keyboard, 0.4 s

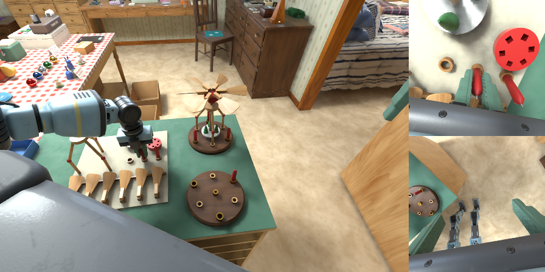R 384 208 239, 0 100 0, 93 0 -38, 110. L -239 568 461, 0 100 -1, 99 0 14, 16. Base. Camera 615, 0 71 70, 100 0 0

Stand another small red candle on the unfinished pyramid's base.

L> r6 x16
